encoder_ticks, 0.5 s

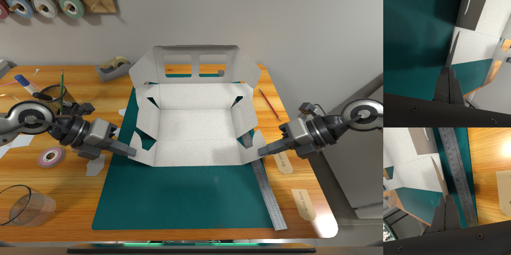R joints 63 80 -91 122 -69 45 22, 318 -199 810, 1 65 -76, 2 -76 -65, 0. L joints 31 73 -53 126 -83 53 37, 315 165 815, 2 -65 -76, 0 -76 65, 0. Torso joints 351. Base. Head 0 54. Camera 112 0 1214, 58 0 -81, 0 -100 0
2769,2958,1016,3433,1259,2565,2299,0,2396,2880,1440,3477,1101,2646,2466,0,351,0,0,2048,2047,2668

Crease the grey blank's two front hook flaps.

2918,2802,983,3482,982,2751,2695,0,2599,2685,1367,3494,879,2951,2780,22,351,0,0,2048,2047,2668
